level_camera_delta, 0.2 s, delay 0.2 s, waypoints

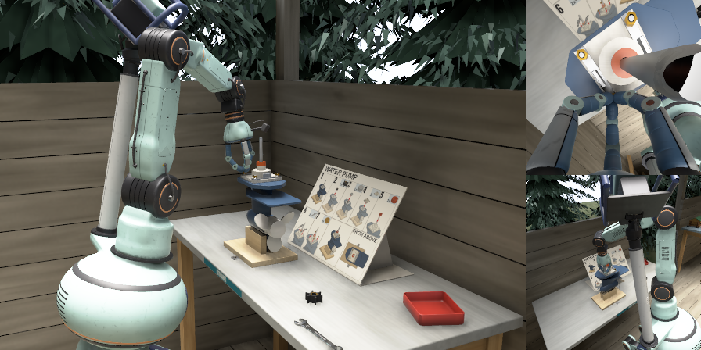R -59 313 1679, 18 98 -7, -60 6 -80, 3, tips 0 -9 144, 8 4 144, -10 3 143. Base. Camera 1313, 0 20 98, 100 0 0

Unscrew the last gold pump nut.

R500498500518597492517t500492502i507504502m493506504 B500500500
